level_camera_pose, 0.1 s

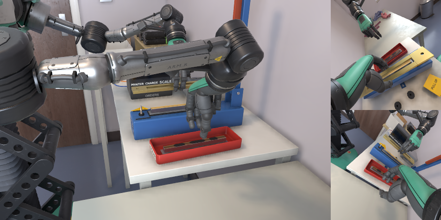R 72 270 491, 1 100 1, -24 -1 97, 30, tips 15 24 124, 24 70 125, 6 69 125, -10 40 66, -21 40 59. L 31 262 763, -1 100 0, -26 0 97, 34, tips 16 -23 124, 24 -72 126, 7 -72 125, -11 -43 56, -22 -42 51. Base. Camera 406, -1 42 91, 100 1 0
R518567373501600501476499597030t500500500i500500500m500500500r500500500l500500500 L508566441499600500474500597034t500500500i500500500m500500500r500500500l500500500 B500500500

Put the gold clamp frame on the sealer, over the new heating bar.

R518567373500600500476500597030t500499500i500501500m500499500l501500499 L510570435500600500474500596019t503469489i497519495m499513496
